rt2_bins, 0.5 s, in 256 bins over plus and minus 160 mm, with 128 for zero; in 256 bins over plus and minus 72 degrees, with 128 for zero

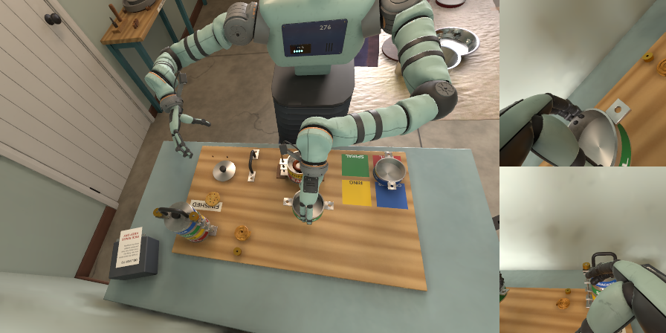R 482 -300 244, 20 74 -64, 97 -22 4, 81, tips 13 -17 100, 18 95 101, 3 95 102. L 609 11 137, 1 0 -100, -100 -1 -1, 80, tips 12 10 103, 18 -82 105, 3 -83 105. Base. Camera 835 16 775, -44 -25 -86, -17 97 -19

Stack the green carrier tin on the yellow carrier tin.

0 128 128 128 128 128 128 0 128 128 128 128 128 128 128 128 128 54 113 184 128 128 128 47 128 128 128 128 128 128 128 128 128 128 128 128
